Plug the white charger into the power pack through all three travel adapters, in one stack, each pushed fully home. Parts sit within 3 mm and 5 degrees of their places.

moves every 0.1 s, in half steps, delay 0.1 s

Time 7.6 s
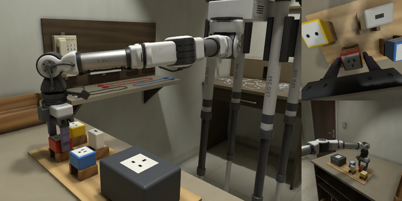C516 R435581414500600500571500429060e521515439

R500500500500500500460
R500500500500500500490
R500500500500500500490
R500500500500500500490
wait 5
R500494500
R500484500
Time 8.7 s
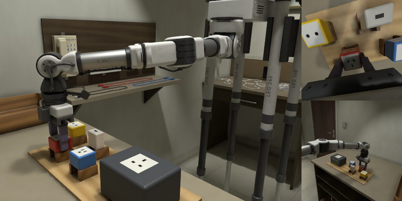C516 R435581414500600500571500429049e521515439

R501468498
R505458496500496500500
R514452492500480500500
R525454484500458500500
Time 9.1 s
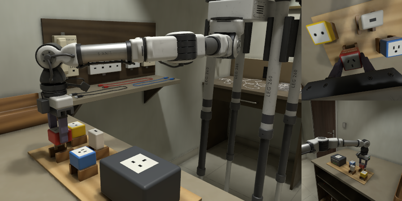C516 R435574414500600500573500432049e522512438

R538456474500432500500
R550458464500410500500
R562460457500400500500
R566466453500396500500
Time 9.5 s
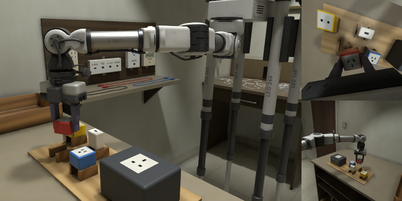C516 R444564407500600500598500480049e530506434

R569472452502396501500
R569476452503396499500
R572478451501396498500
R572478451498396499500
